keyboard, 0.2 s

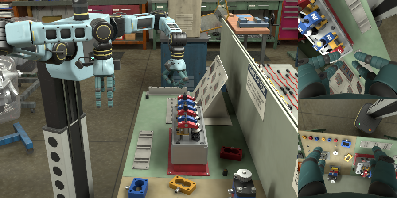R -153 432 1036, 0 100 0, -3 0 100, 112, tips 19 -66 131, 19 66 131, -19 66 131, -19 -66 131. L 112 575 1480, -5 100 -7, -80 0 60, 26, tips 19 21 109, 19 -21 109, -19 -20 131, -19 19 131. Base. Camera 831, -1 40 92, 100 2 0

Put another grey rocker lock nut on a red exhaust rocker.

L> a13 f19 w47 q17
